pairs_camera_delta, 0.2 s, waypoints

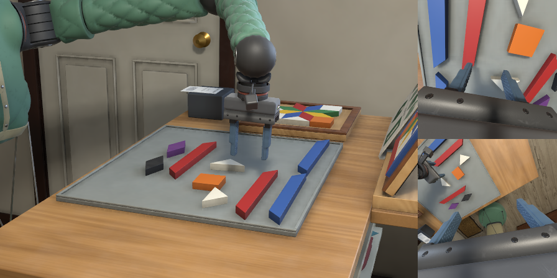R -165 -293 1162, 0 96 29, -63 22 -74, 110. L 88 27 1390, -4 95 31, -94 -13 30, 58. Camera 508, 0 -96 -29

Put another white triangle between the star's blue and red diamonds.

R: position x=+0 y=+0 z=+0 rotation rx=+0.0 ry=+0.0 rz=-0.1 | L: position x=-26 y=+14 z=-46 rotation rx=-0.2 ry=+0.3 rz=-0.8
